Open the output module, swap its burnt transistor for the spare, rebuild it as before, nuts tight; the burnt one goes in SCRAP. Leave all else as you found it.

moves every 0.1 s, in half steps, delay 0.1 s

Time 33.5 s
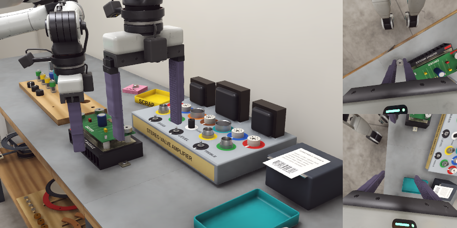C521 R487571412500600500583500556107e434505358 L444600450500600500497500600024e426535523

L500558500500602500500e503530501
L501556502499594498500
L500546500499560498500
L500534500500522500510
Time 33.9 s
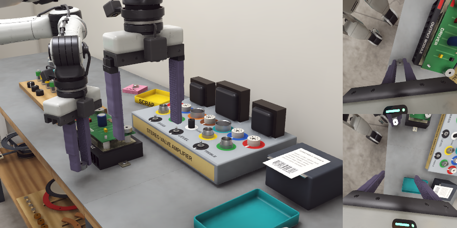C521 R487571412500600500583500556107e434505358 L444612450500600500563500578024e427541523

L500518500
hold
hold
hold
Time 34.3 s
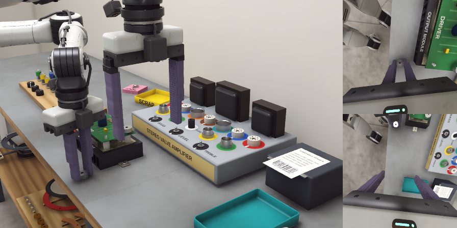C521 R487571412500600500583500556107e434505358 L444616450500600500566500575032e427542523

hold
L500500500
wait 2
L500466500500542500500
L500432500500586500500
L500418500499602498500
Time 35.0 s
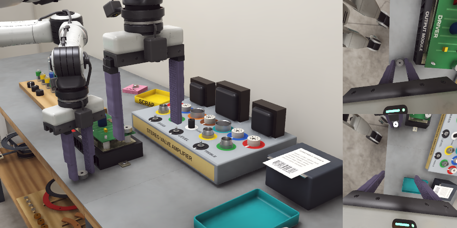C521 R487571412500600500583500556107e434505358 L444611450500600500580500560034e427539523

L501422502500604500500e497464499
L506428506502604499500e496462500
L511436510502604499500
L522454524500602500500
